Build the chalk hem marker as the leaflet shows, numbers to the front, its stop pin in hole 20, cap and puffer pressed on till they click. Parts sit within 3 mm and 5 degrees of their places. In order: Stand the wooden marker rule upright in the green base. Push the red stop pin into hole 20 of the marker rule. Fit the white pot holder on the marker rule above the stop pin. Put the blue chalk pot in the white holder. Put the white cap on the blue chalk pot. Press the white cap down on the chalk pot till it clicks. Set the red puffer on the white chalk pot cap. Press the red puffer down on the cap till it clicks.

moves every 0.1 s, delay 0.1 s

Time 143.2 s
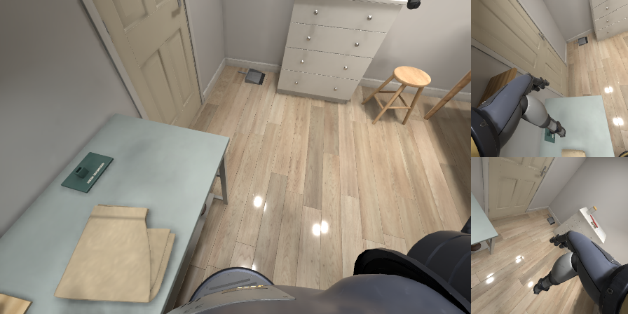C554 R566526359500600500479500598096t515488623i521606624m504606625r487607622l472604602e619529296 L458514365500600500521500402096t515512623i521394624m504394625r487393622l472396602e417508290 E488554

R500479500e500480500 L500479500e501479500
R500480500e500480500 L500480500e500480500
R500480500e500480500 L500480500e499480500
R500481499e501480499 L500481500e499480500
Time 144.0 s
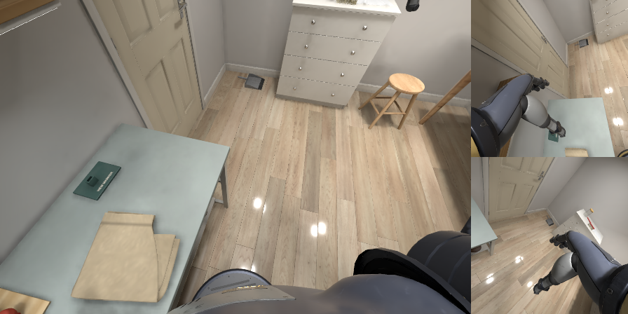C554 R566528359500600500479500598096t515488623i521606624m504606625r487607622l472604602e619530296 L458515366500600500521500402096t515512623i521394624m504394625r487393622l472396602e416508290 E488554

R500495500e500494500 L499495500e500495500
R500497500
L500499500
hold
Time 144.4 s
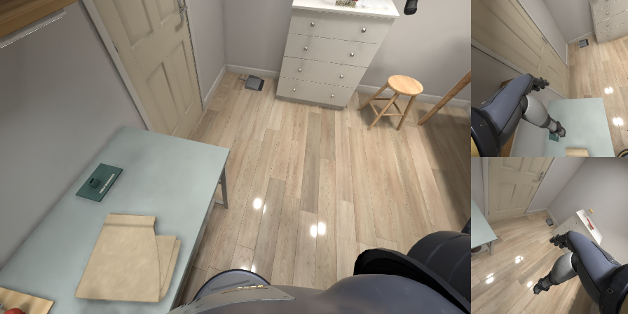C554 R566528359500600500479500598096t515488623i521606624m504606625r487607622l472604602e620530295 L457516365500600500521500402096t515512623i521394624m504394625r487393622l472396602e416509290 E488554

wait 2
E507499
E528496
E558492
E592487
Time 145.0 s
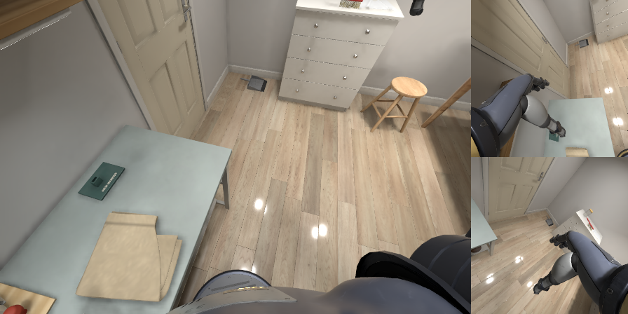C554 R570528357500600500482500598096t515488623i521606624m504606625r487607622l472604602e622530291 L462516367500600500518500402096t515512623i521394624m504394625r487393622l472396602e418509293 E490554

E620483
E640480
E649479
E645480
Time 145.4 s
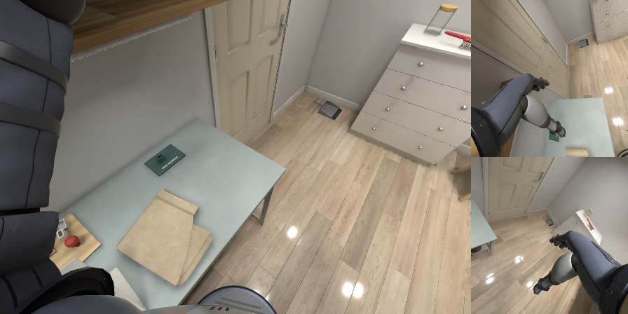C550 R618529313500600500527500596096t515488623i521606624m504606625r487607622l472604602e636531231 L525517369500600500473500404096t515512623i521394624m504394625r487393622l472396602e453510322 E516550

E630482
E605485
E571490
hold
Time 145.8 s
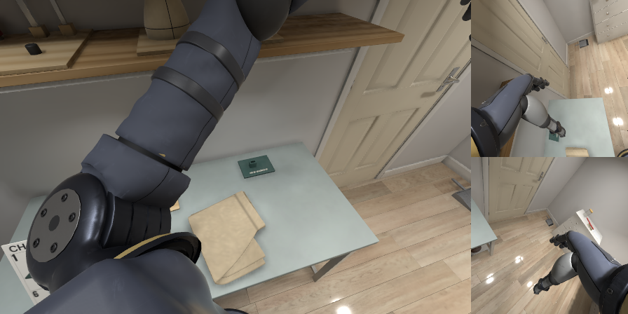C546 R644531234500600500575500566096t515488623i521606624m504606625r487607622l472604602e614533156 L597518332500600500425500434096t515512623i521394624m504394625r487393622l472396602e511511332 E550546

hold
hold
hold
hold
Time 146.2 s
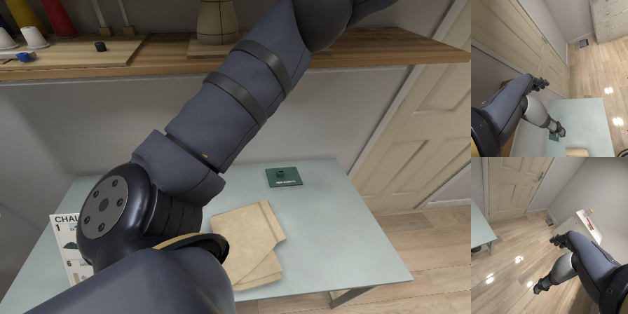C545 R643531215500600500584500555096t515488623i521606624m504606625r487607622l472604602e603533141 L610519318500600500417500445096t515512623i521394624m504394625r487393622l472396602e525512330 E557545

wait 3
Li501500500r500508501l500501501
Li502500500m501500500r500538496l502520507
Li502500500m502500500r502563471l505552498
Lr502553450l507562471
Lr502526452l505541452
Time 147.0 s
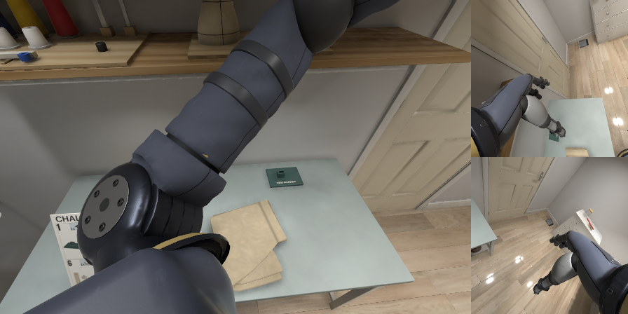C545 R643531215500600500584500555096t515488623i521606624m504606625r487607622l472604602e603533141 L610519318500600500417500445096t515512623i523395624m505394625r487434615l474420609e525512330 E557545

Lr501504473
Ll500500483
hold
L502509502502498500500t500492501i501511501m500508500r500500499l501499498
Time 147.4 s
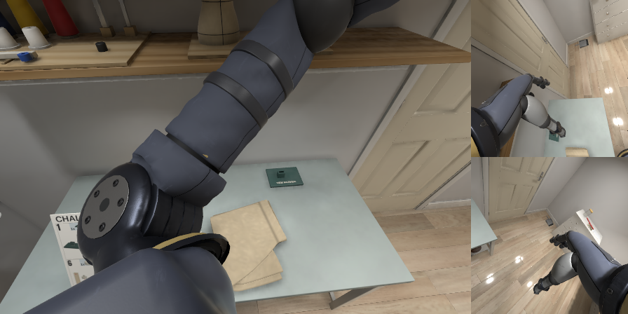C545 R643531215500600500584500555096t515488623i521606624m504606625r487607622l472604602e603533141 L610519318500600500417500445096t515512623i523394624m506394625r490460567l478462562e525512330 E557545

L506526506505494499500t500488501i501515501m500512500
L510542511508490498500t500488501i500513500m500512500
L513553514510487497500t500488500i500511500m500512500
L515559514511486497500t500487500i500512500m500512500e509521505
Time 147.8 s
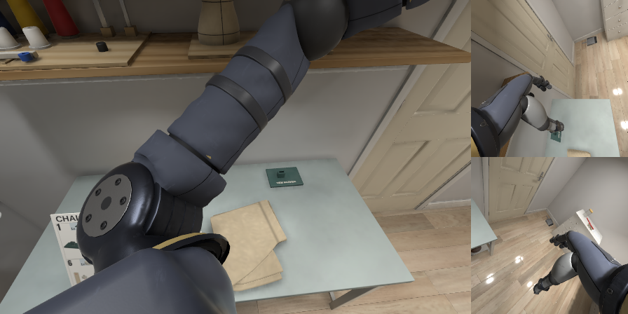C545 R643531215500600500584500555096t515488623i521606624m504606625r487607622l472604602e603533142 L612529321501600507422505438079t515501624i524409625m506405625r490460566l479461560e526516332 E557545

L515561514510486497500t500487500i500512500m500512500e510523503
L515561514508488497500t500488500i500506500m500512500e512524501
L515561514506489496500t500496500i500505500m500505500e512527500
L514560516505490496500t500497500m500505500e511530500
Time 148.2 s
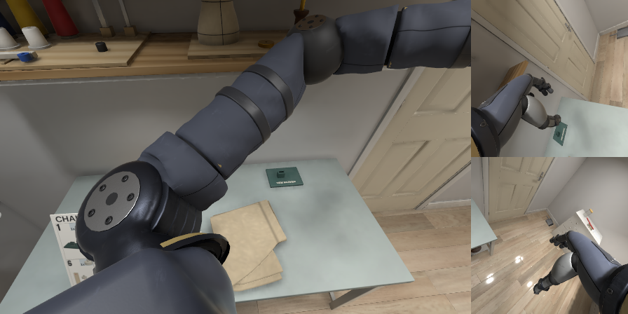C545 R643531215500600500584500555096t515488623i521606624m504606625r487607622l472604602e603533141 L619555328502598521436518425050t515486624i524422625m506420625r490460566l479461560e530526334 E557545

L514561517503492495500t500497500i500503500e510532501
L513561517500493494500t500496500i500502500r500500499e507533502
L511561517498495494500t501483497i499509499m500509498r500500497l500500498e504533503
L509560518496497493500t500496500i500502500m500503500r500500499l500500499
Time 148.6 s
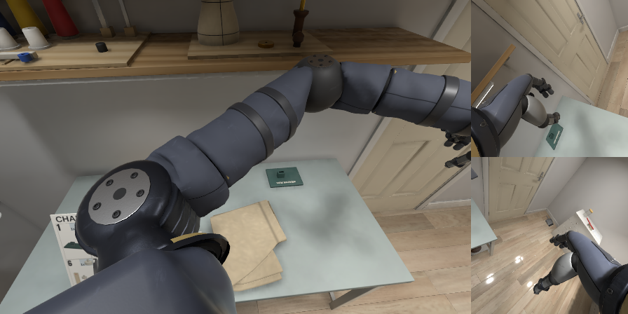C545 R643531215500600500584500555096t515488623i521606624m504606625r487607622l472604602e603533141 L625581335506596526448525419042t515482624i524425625m506424625r490460566l479461560e534540334 E557545

L508560520494499491500t500503500i500498500m500499500r500500501
L504560522491501490500l500500501
L500560524489503488500r500500501e480535518
L494558525487506486500e470533523
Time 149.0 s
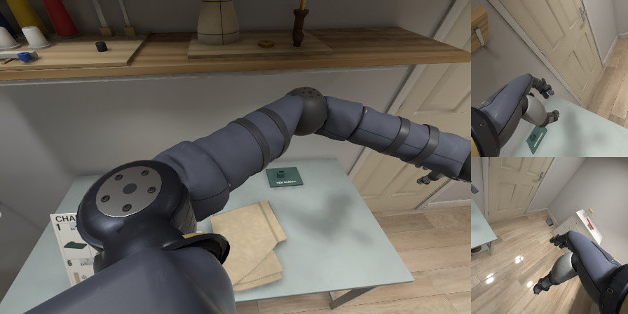C545 R643531215500600500584500555096t515488623i521606624m504606625r487607622l472604602e603533142 L629610344519597516452523415039t515480624i524426625m506426625r490460566l479461559e529559340 E557545

R499500501 L488556525485509485500e462535525
L480551526484510484500e453533526
L473546528483511482500e449533523
L465541528484512481500e444530520
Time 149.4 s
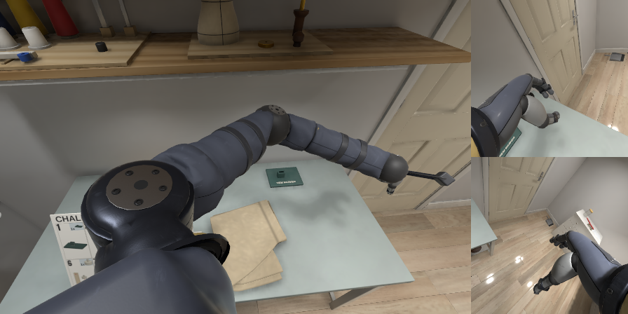C545 R643531215500600500584500555096t515488623i521606624m504606625r487607622l472604602e603533142 L625632353538592495447517417040t515481624i524425625m506425625r490460566l479461560e517570348 E557545

L457536528485512481500e442530514
L450530527486511482500e441531508
L444525527488510483500
L441521525491508485500
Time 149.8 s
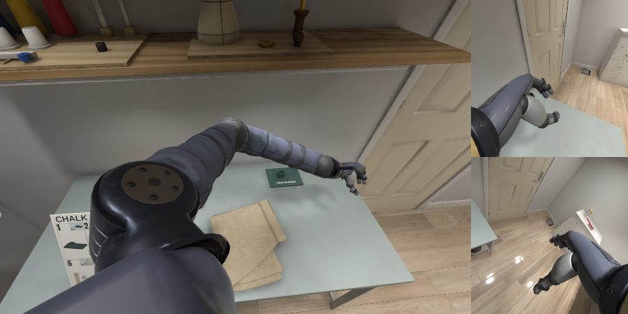C545 R643531215500600500584500555096t515488623i521606624m504606625r487607622l472604602e603533141 L609647363558575468438515423040t515481624i524425625m506425625r490460566l479461560e493583353 E557545

L440517524493506487500
L439513522494505488500
L439511520495503489500
L439509518497501491500e466502496
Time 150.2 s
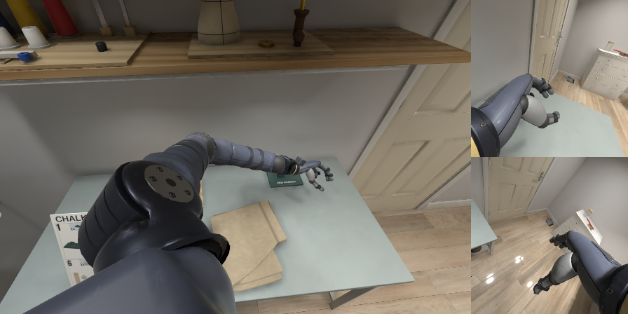C545 R643531215500600500584500555096t515488623i521606624m504606625r487607622l472604602e603533141 L583655372567559454433519428040t515481624i524425625m506425625r490460566l479461560e472593351 E557545

L438508517498500492500
L438506516499499494500
L437506514500499495500
L437505515501498497500
